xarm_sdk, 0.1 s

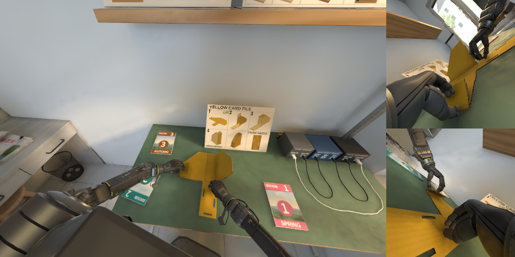R 412 40 18, 31 40 -86, 53 68 50, 4, tips 12 32 103, 18 48 105, 3 49 105, -10 49 102, -23 51 92. L 441 237 23, 37 -43 -82, -53 63 -57, 25, tips 11 -20 104, 17 -57 105, 3 -58 105, -10 -58 102, -23 -60 92. Base. Head 22 44. Camera 125 32 735, 66 27 -70, 37 -93 0
right.set_servo_cartesian([412.0, 40.1, 17.8, 149.7, -0.1, 142.2])
right.set_gripper_position(43)
right.move_thumb(12.2, 31.7, 103.5)
right.move_index(17.7, 48.1, 104.8)
right.move_middle(3.3, 48.8, 105.2)
right.move_ring(-10.3, 49.3, 102.2)
right.move_little(-22.8, 50.7, 91.9)
left.set_servo_cartesian([440.7, 236.6, 23.0, -145.2, 0.1, -139.6])
left.set_gripper_position(263)
left.move_thumb(10.8, -19.8, 104.2)
left.move_index(17.4, -57.0, 105.2)
left.move_middle(3.4, -57.7, 105.1)
left.move_ring(-10.4, -58.1, 102.2)
left.move_little(-23.0, -60.0, 92.0)
base.move(0.0, 0.0, 0.0)
head.move(21.9, 44.4)

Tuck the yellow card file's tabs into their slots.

right.set_servo_cartesian([411.5, 39.7, 10.6, 150.1, -0.2, 142.1])
right.set_gripper_position(303)
right.move_thumb(14.8, 7.6, 106.4)
right.move_index(17.7, 48.3, 104.9)
right.move_middle(3.3, 48.9, 105.7)
right.move_ring(-10.3, 49.9, 102.2)
right.move_little(-22.7, 51.1, 91.9)
left.set_servo_cartesian([442.0, 233.0, 41.4, -145.1, -0.1, -139.6])
left.set_gripper_position(251)
left.move_thumb(12.5, -21.3, 104.2)
left.move_index(17.5, -57.5, 105.3)
left.move_middle(3.5, -57.0, 105.3)
left.move_ring(-10.4, -57.7, 102.3)
left.move_little(-22.9, -59.8, 92.0)
base.move(0.1, 0.0, 0.0)
